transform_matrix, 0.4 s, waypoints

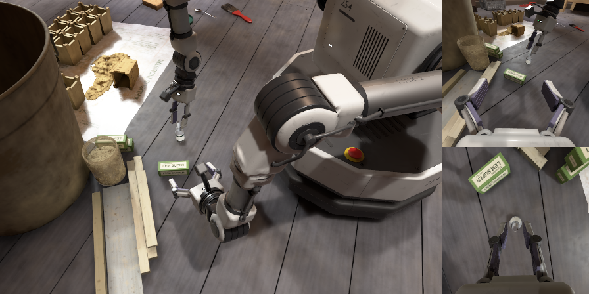R 498 -282 94, 28 20 -94, 59 -81 0, 30. L 553 -12 172, 9 -93 -35, -100 -9 0, 96. Camera 681 457 880, -26 -57 -78, -91 41 1
right matrix: 0.756 0.591 0.280 0.498 0.555 -0.807 0.203 -0.282 0.346 0.002 -0.938 0.094; gripper: 0.030
left matrix: 0.029 -0.996 0.088 0.553 -0.344 -0.092 -0.934 -0.012 0.939 -0.003 -0.345 0.172; gripper: 0.096

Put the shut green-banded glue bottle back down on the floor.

right matrix: 0.756 0.591 0.281 0.493 0.555 -0.807 0.203 -0.285 0.346 0.003 -0.938 0.110
left matrix: 0.025 -0.996 0.085 0.553 -0.345 -0.088 -0.934 -0.011 0.938 -0.007 -0.346 0.172
